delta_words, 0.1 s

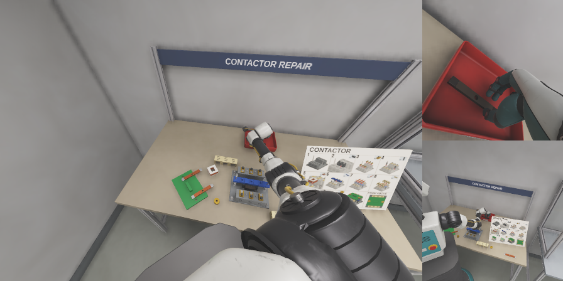R 331 680 651, 17 99 0, 37 -7 93, 21, tips 15 28 124, 24 65 126, 7 65 125, -10 40 61, -22 39 55. Base. Head -32 46. Camera 708, 0 72 69, 100 0 0

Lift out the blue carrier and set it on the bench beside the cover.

R right 1 up 4 open 1t500500500i500500500m500500500r500500501l500500501 B500500500
